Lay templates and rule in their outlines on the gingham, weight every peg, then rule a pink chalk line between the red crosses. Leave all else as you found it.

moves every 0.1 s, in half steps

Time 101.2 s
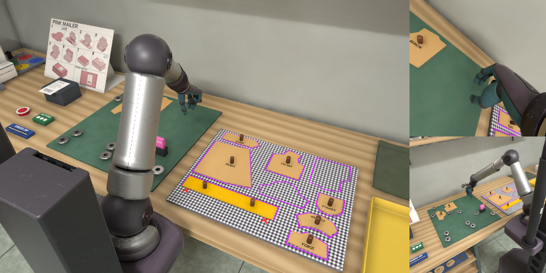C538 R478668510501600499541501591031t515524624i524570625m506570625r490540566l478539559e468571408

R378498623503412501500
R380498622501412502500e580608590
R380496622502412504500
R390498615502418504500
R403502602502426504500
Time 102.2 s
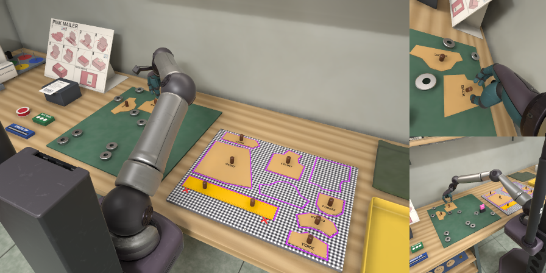C538 R443672546501600499456501590031t515524624i524570625m506570625r490540566l478539559e479608437

hold
hold
hold
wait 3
R502498495
R504498494
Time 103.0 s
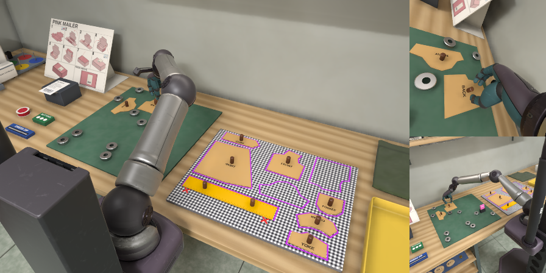C538 R443674546500600500455500589031t515524624i524570625m506570625r490540566l478539559e479609438

hold
hold
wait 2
R499500498
R499506498
R497516499
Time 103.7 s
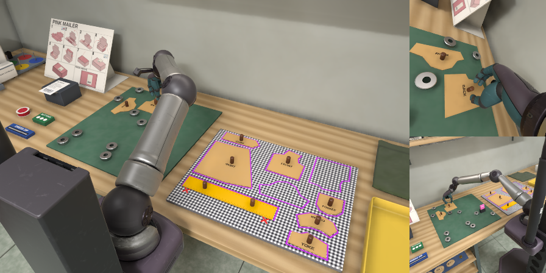C538 R443674546500600500455500590031t515524624i524570625m506570625r490540566l478539559e479609437

R496526497t500506500i500495500m500496500
R496532497
R496534497i500495500m500496500
R498526496t500505500i500495500m500496500
R499516498t500504500i500495500m500496500
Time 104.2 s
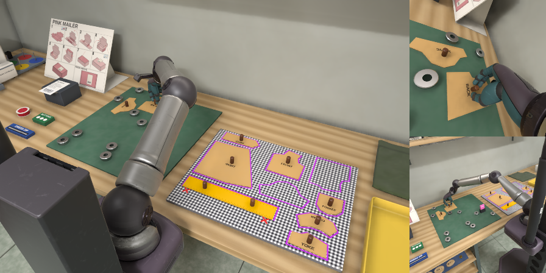C538 R442680546500600500455501589017t515531625i524563626m506564625r490540566l478539559e479611438

Rt500504500i500495500m500496500
Rt500505500i500495500m500495500
R501498497t500505500i500495500m500496500
Rt500503500i500494500m500495500
Rt500499499i500500499m500495500
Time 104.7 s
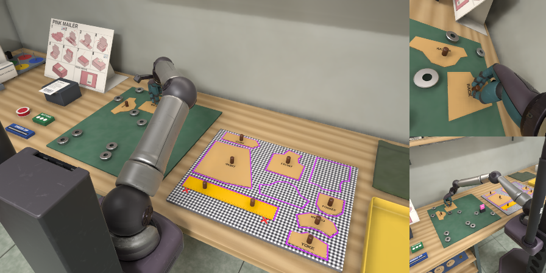C538 R442681546500600500455500589008t514535625i524557626m506558625r490540566l478539559e479611439

Rt501505499i499497499m500499500
Rt502511496i499496498m500498498r500500498l501501499
Rt502514496i499494498r500500497l501500497
R501496497m500497498l501501497
R501488497t501510497m500496498r500500497
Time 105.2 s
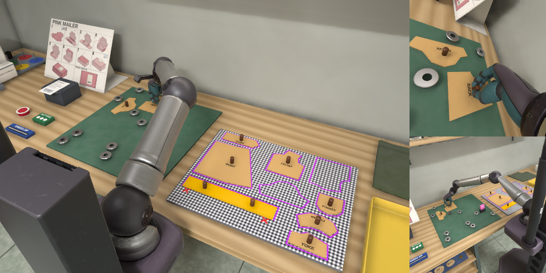C538 R442681546500600500455500589005t515537624i524557625m506558625r490540563l479539557e480611439

R504474494500502500500r500500497l501501497
R517446485500510500500t501510497i498494498m499495498
R537420471500520500500r500500497l500500498
R570406447500538500500r500501497l500500498
R599408426500554500500e524382410
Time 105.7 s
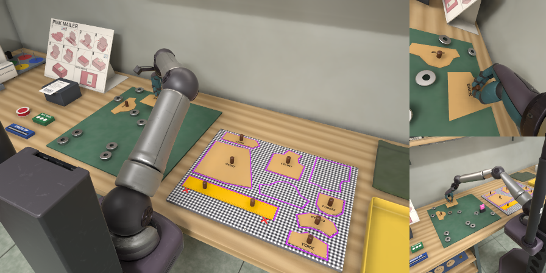C538 R449669541500600500467500594005t514537624i524557625m506558625r490541559l479540553e481602433

R622432408500566500500t502511497r500501497l500501498
R635460399500574500500i499493498
R641482394500578500500t502513496m500495498r500501498
R645492392500580500500t502514495i498492497m500494497l500501499
R647496391500582500500r500501499
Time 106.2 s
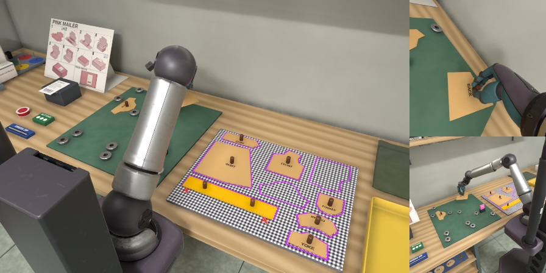C538 R475662522500600500517500599005t514538624i524556626m506558625r490542556l478541551e480579413

R647496391500582500500
R645498392500582500500
R645498392500582500500e467462456
R645498392500582500500
R645498392500582500500
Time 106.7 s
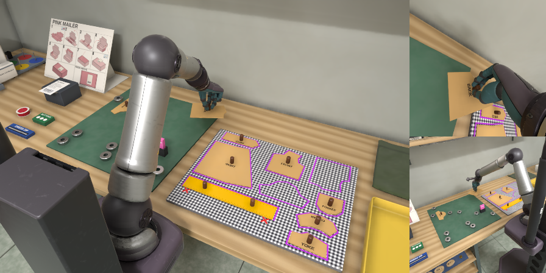C538 R504662501499600500567500575005t514538624i524556626m506558625r490542556l478542551e472569402

R645498392500582500500
R643498393500580500500
R643498393499580498500
R644498395499580498500
R644498395499582498500e523512511
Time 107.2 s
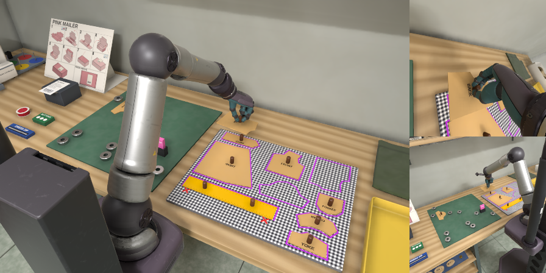C538 R532662480500600501596500528005t514538624i524556625m506558625r490542556l478542551e471567400

R643498393498582501500
R644500390498582501500
R643500393500580500500
R643498393499580498500
R643498393499580498500
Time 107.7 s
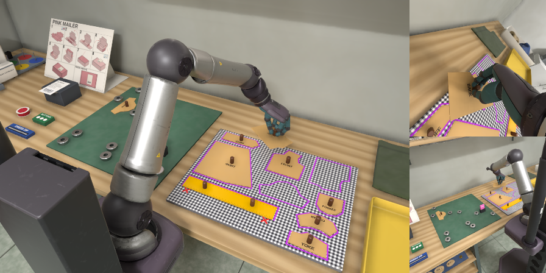C538 R561662459499600501596501473005t514538624i524556625m506558625r490542556l478542551e478571403

R643498393499580498500
R642500391500580500500
R642502391500580500500e599576524
R640506395500578500500e609590517
R624522404500572500500e610600514
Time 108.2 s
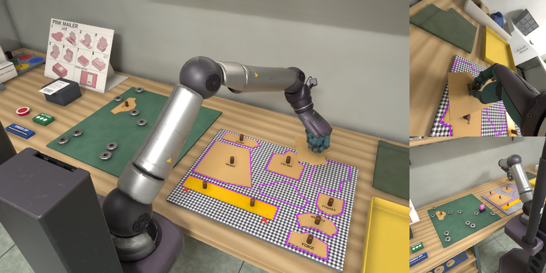C538 R589663438500600501569501427005t514538624i524556625m506558625r490542556l478542551e495584409

R607540418500562500500e603604509
R575556440500544500500
R547564461499528498500
R523554479
R509538491
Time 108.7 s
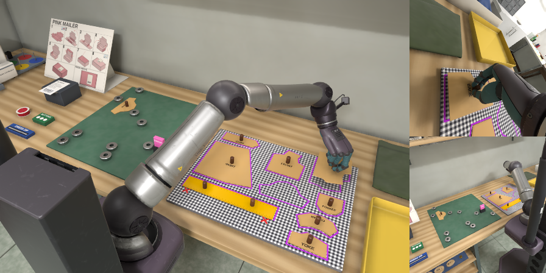C538 R602673429500600500548500412005t514538624i524556625m506558625r490542556l478542551e510600410

R501520497
hold
R497502499500500500500
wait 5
R496498500
hold
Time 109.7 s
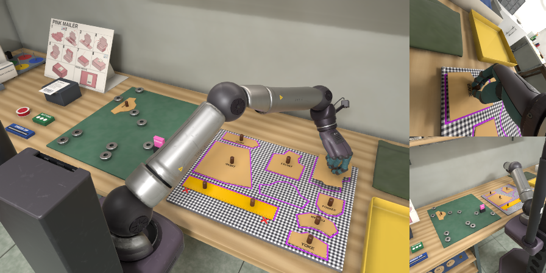C538 R602675429500600500548500412005t514538624i524556625m506558625r490542556l478542551e510601411

hold
hold
hold
R497502499
R497506499
R496516500
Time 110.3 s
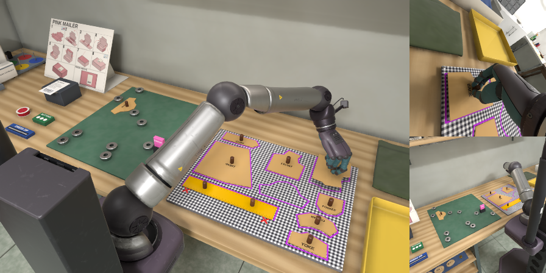C538 R601676429500600500548500412005t514538624i524556625m506558625r490542556l478542551e510601411

R496524500500502500500
R496524500
R497518499
Rt501512496m500493497
hold
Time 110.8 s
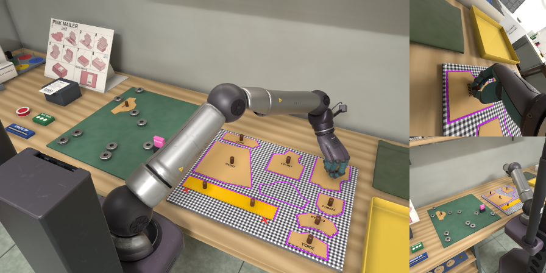C538 R601680429500600500547500412005t514537624i524556625m506558625r490542556l478542551e511603412

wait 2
Rt501507498i499496499m500496499
R497502499t501500500i500501500m500499500
Rt500498500i500502500m500502500
Rt500496500i500504500m500504500
Rt500492500i500508500m500509500r500499502l500499501
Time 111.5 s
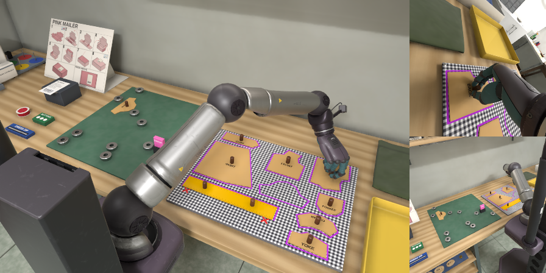C538 R601680429500600500547500412010t514535624i524559626m506560625r490542556l478542551e511603412

Rt501492500i500508500m500508500r500497503l501497503
R499498498m500503500r500498506l501498505
Ri500502500r500499504l500499503
R499492498t500496500i500504500m500503500r500500503l500500502
R497484499r500500502l500500502
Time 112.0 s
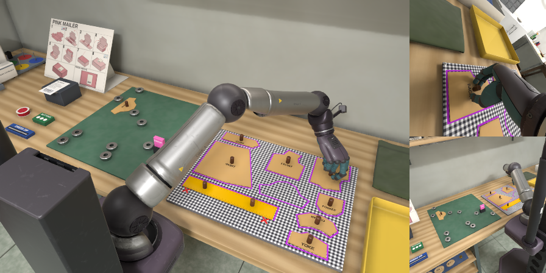C538 R601680429500600500547500412025t515527624i524567626m506567625r490540562l478539555e511603412

R489464505500496500500r500500502
R473438513500492500500r500500502
R445428529500484500500r500500502l501500502
R414434547500474500500r500500502
R385454566500466500500
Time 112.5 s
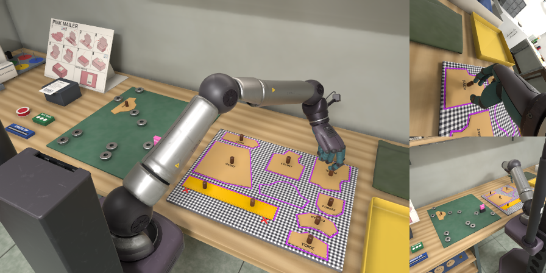C538 R594670433500600500553500415031t515524624i524570626m506570625r490540565l479539558e504594411

R364472577500460500500r500500501l500500501e403414497
R353486582500456500500l500500501
R348494585500454500500
R346498586500452500500
R346500586500452500500
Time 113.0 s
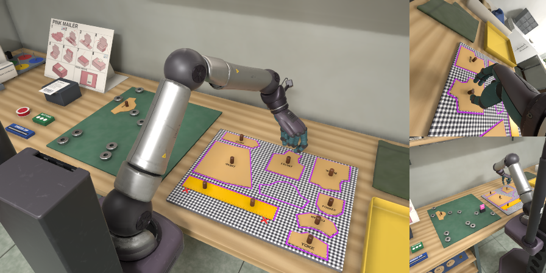C538 R567667449500600500575500434031t515524624i524570626m506570625r490540566l479539559e484579411

R346498586501454502500
R347500588501454502500
R347498588501454502500e438474488
R346498586500454500500e445480489
R348498585500454500500
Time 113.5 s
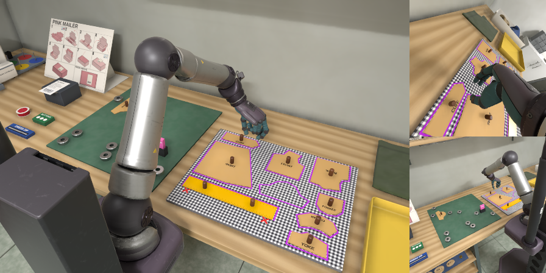C538 R537667467500600500592500461031t515524624i524570626m506570625r490540566l479539559e470572409

R348498585500452500500
R349498587500452500500
R348500585501454502500
R349500587501454502500
R349500587501454502500
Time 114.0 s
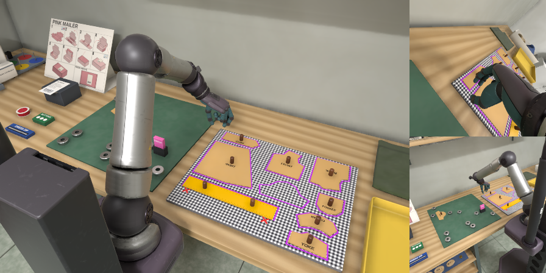C538 R507667484500600500600500492031t515524624i524570626m506570625r490540566l479539559e460571409

R347498588500454500500
R348498585500454500500
R348498585500454500500e468518529
R350498584500452500500
R348498585501452502500
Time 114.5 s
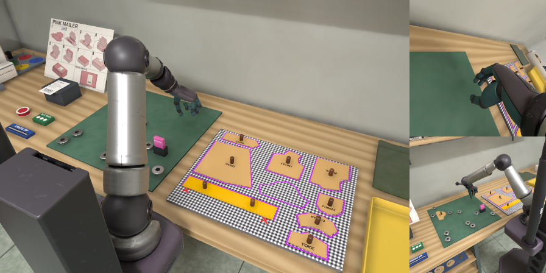C538 R477667502500600499597500524031t515524624i524570626m506570625r490540566l479539559e453573415

R348498585501452502500
R348498585501454502500
R348498585503454501500
R348498585503454501500
R351498586503454501500
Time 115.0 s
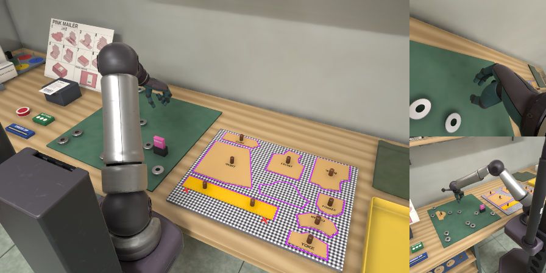C538 R447667520500600500585500553031t515524624i524570626m506570625r490540566l479539559e445581423

R351498586500454500500e458568555
R350498584500454500500e457576557
R360500579501456502500
R377504568503462501500
R405512552503470501500
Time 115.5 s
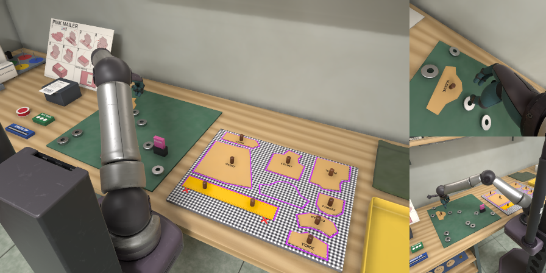C538 R418667536500600499565501576031t515524624i524570626m506570625r490540566l479539559e436595434

R435524535503480501500
R465528520
R484526508
R494518501
hold
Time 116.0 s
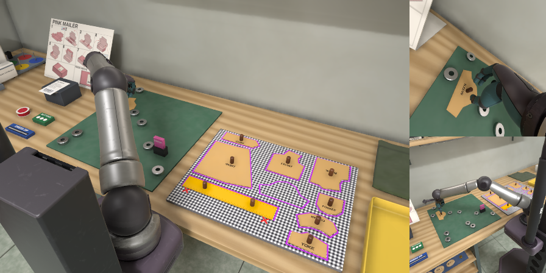C538 R410672541500600500558500582031t515524624i524570626m506570625r490540566l479539559e432602437

R501504497500498500500
hold
hold
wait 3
R503496496
hold
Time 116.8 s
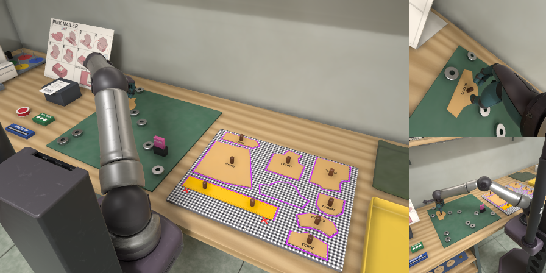C538 R410673541500600500557500582031t515524624i524570626m506570625r490540566l479539559e432602437

hold
hold
hold
R501502497
R502506499
R500518500
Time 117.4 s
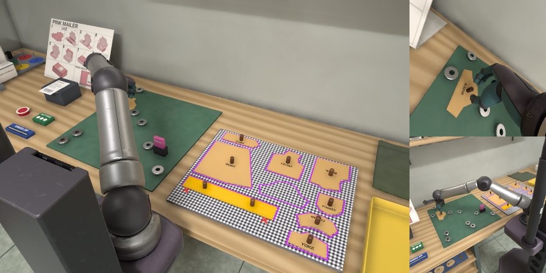C538 R410673541500600500557500582031t515524624i524570626m506570625r490540566l479539559e432602437

R499530503t500505500i500494500m500495500
R498538501
R500536500t500505500i500494500
R501526497t500505500i500494500m500495500
R501516497i500494500
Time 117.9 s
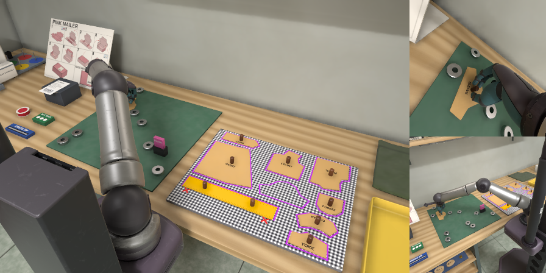C538 R410680542500600500557500582017t515531624i524561626m506563625r490540566l479539559e431605439

R501508497t500504500i500494500m500495500
Rt500504500i500494500m500495500
Rt500505500i500494500m500495500
Rt500505500i500493499m500495500
Rt500501500i499497499m501500500
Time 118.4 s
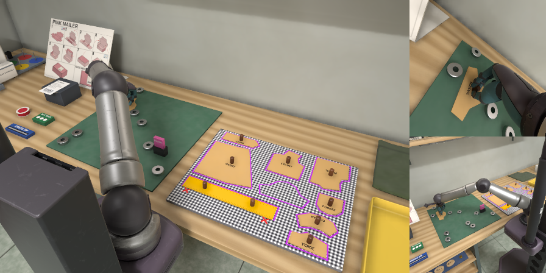C538 R410681542500600500557500582006t515534625i525554626m506557626r490540566l479539559e431606439

Rt501506498i499496499m500498499
Rt502512496i498495498m500495497r500500497l500500497
Rt502516494i498493497m499493496l501500497
R501496497r500500497
R501486497i498492497m500492497r500500497l501501498
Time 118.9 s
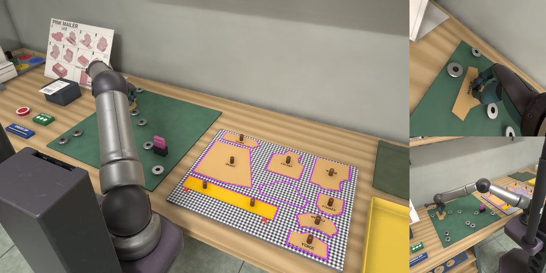C538 R410681542500600500557500582004t515537624i524553625m506558625r490540563l479539557e431606439

R506474495m500492497l500500498
R521448489500496500500r500500497l500500498
R545428478500490500500r500500497l500500498
R581424462500480500500
R615436445500472500500t502513496i498494498m500491496r500501498l500501498e600392441
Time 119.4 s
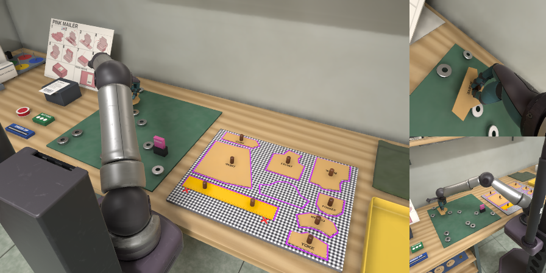C538 R418670539500600500552500586003t515537624i524552625m506558625r491540559l479540553e436597435

R645460432500466500500e619394429
R658478423501462502500e625406424
R662492417501460502500r499501498l500501499e625422420
R663496414500458500500
R661498411500458500500
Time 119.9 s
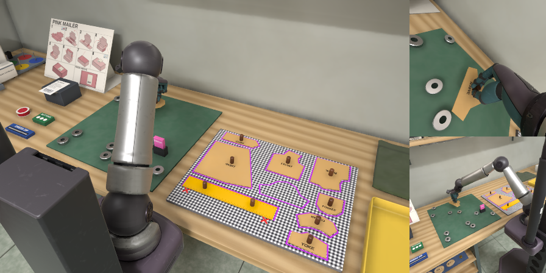C538 R449667524500600500528500596003t515537624i524552626m506558625r490541556l478541552e460578420

R662498408500458500500r500502499l500501499
R658498405500460500500
R657498402500458500500e650498403
R653496399502458499500e658514395
R651496395500458500500e661532384
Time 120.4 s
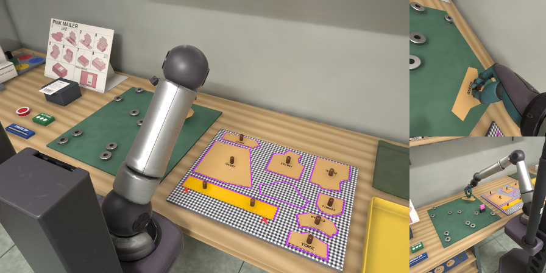C538 R479668505500600500500500600003t515537624i524552626m506558625r490543556l478542551e487574402

R647496391503458501500e654546374
R644496386501458502500e644560368
R640496381501458502500e631570363
R635496377500458500500e615578362
R631496372502458499500e595582363
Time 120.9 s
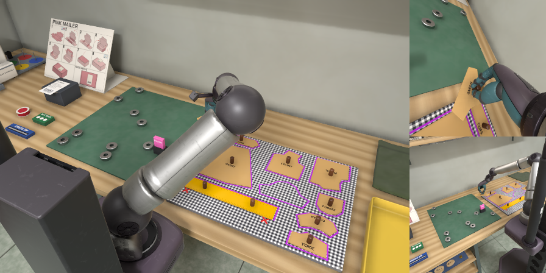C538 R506667483500600500472500596003t515537624i524552626m506558625r490543556l478542551e515585377

R628496367502458499500e577582368
R623498361500458500500e558580375
R617498359500458500500
R613500354498458501500
R611500351498458501500
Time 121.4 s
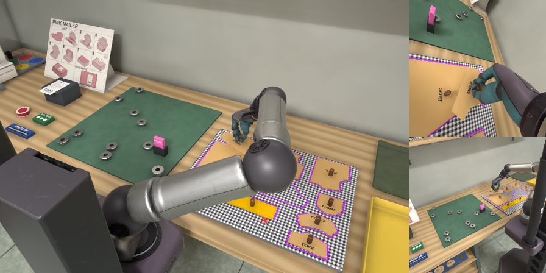C538 R530667456500600501446499584003t515537624i524552626m506558625r490543556l478542551e526600352

R607502348498458501500
R604502345500458500500e509556424
R601502344498458501500
R597502344497458499500
R588508358497462499500
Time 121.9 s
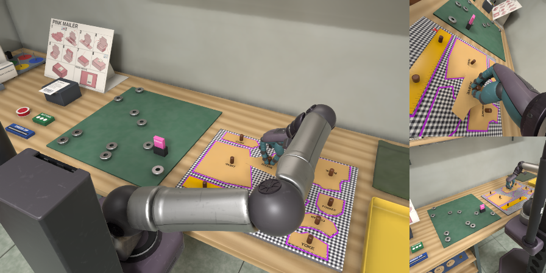C538 R550667426500600501425499566003t515537624i524552626m506558625r490543556l478542551e528610336

R574518376497468499500
R554532411497478499500m499490496
R534544443497486499500
R516542470497492499500
R506532486
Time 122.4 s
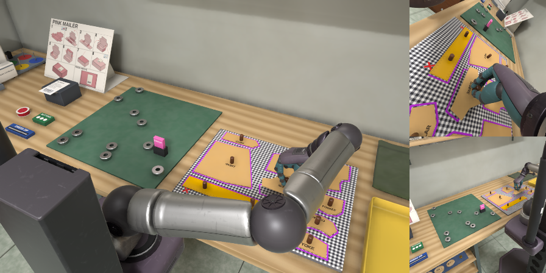C538 R559674411500600501417499555003t515537624i524552626m506557625r490543556l478542551e528616332

R500518496
hold
hold
hold
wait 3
R496498500e504510498
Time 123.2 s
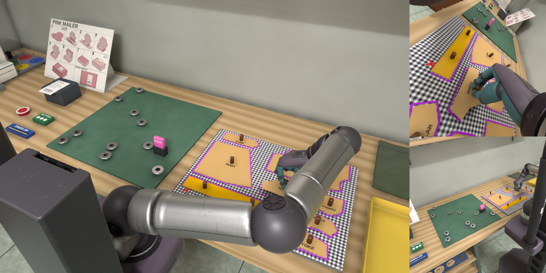C538 R560675411500600500416500555003t515537624i524552626m506557625r490543556l478542551e529616332

Re500506496
Rt500513496i499495498m500491495
R496498500
hold
hold
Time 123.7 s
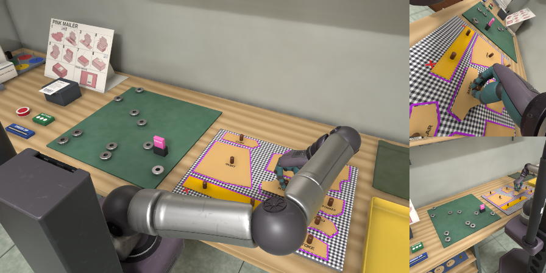C538 R559675411500600500416500555003t515537624i525552625m506557625r490543556l478542551e529617331

hold
R498502501500498500500
R498508501500496500500
R496518502500492500500
R496526502500492500500
R496526502
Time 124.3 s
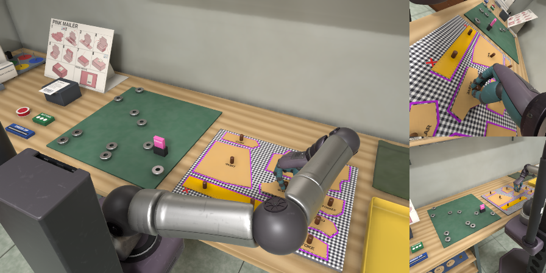C538 R559678411500600500415500552003t515537624i525552625m506557625r490543556l478542551e529619332

R498520501
R497510499
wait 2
Rt500509497i499498499m500493497
Rt500503499i500499500m500498499
R497502499t500499500i500501500m500501500
Rt500497500i500503500m500503500
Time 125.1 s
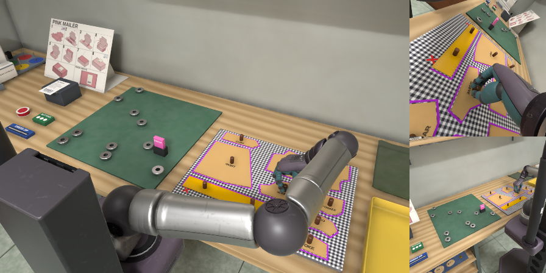C538 R559680412500600500414500551005t515535624i525552626m506558625r490543556l478542551e530620333

Rt500495500i501506500m500505500
Rt500492500i500513500m500508500r500498504l500498503
Rt500492500i499511500m500506500r500499504l500499503
Rt500493500i499506500m500502500r500498507l501498505
R497496499t501491500i499506500m500503500l500499502
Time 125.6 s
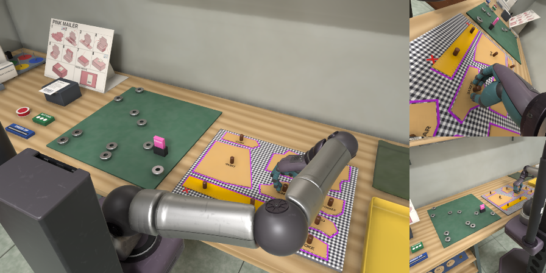C538 R559681412500600500414500551023t515527624i524565625m506566625r490541560l478541554e530620333

R497488499t501488499i500507500m500506500r500500504l501498504
R494476501t501491500r500500502
R481448507t500487500i500515500m500515500r500500502
R461422515t499492500m500513500l500500502
R428402529r500500502e476446492
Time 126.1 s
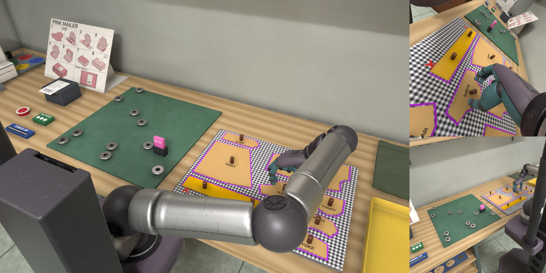C538 R557674412500600500414500551055t515511624i524580626m506581625r490541565l479539558e529616333

R395396541t500499500r500500501e470438490
R368410553e469438491
R351430559e469440495
R341458562e474448502
R337478563500502500500e478456509
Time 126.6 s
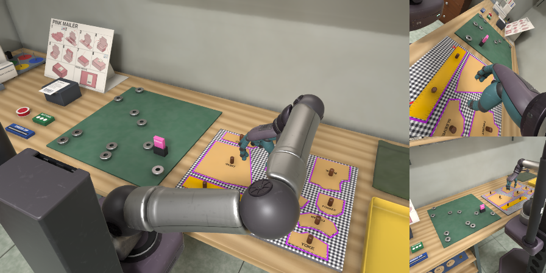C538 R533658423501600500414500551059t515510624i524583625m506584625r490541566l478539559e523604331

R335492564
R335498564501502502500
R335500564501502502500
R338500565
R338500565
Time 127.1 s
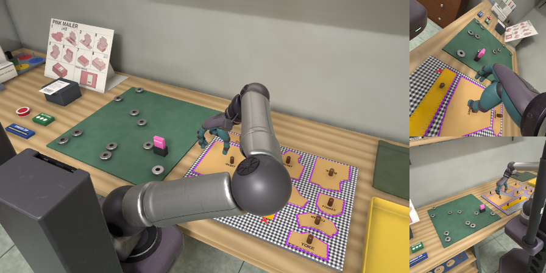C538 R501657436501600500415501552059t515510624i524583625m506584625r490541566l478539559e520595338

R338500565
R335500564501502502500
R335500564
R336500566
R338500565
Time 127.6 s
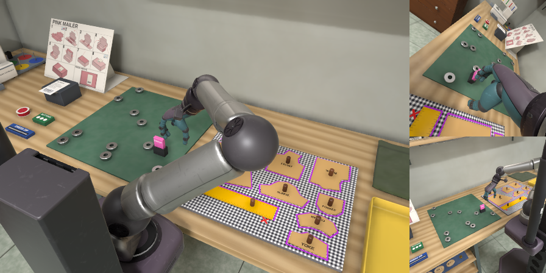C538 R470657449500600499415501553059t515510624i524583625m506584625r490541566l478539559e516585354

R338498565
R338498565503502501500
R338498565
R336498566
R336498566
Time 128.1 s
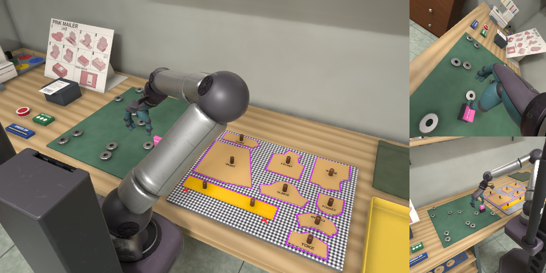C538 R438658462500600499416501554059t515510624i524583625m506584625r490541566l478539559e505576378

R336498566503502501500
R336496566
R336496566e398494613
R338496565502502499500e394504611
R339500567e391512608
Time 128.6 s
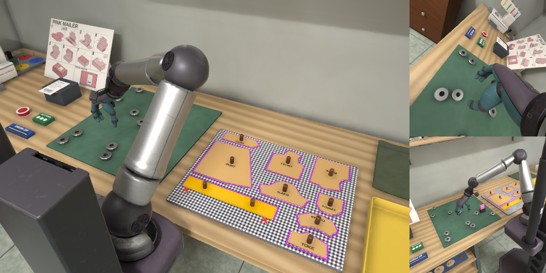C538 R406657475500600499416501554059t515510624i524583625m506584625r490541566l478539559e485573401

R339512567
R342528563503502501500
R359552557
R380572546
R416582533
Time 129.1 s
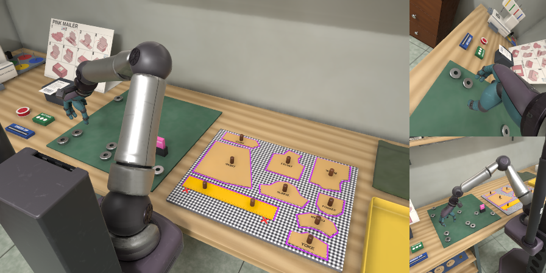C538 R377664487500600499417501555059t515510624i524583625m506584625r490541566l478539559e464579421

R447580520
R474562511
R488540504
hold
hold
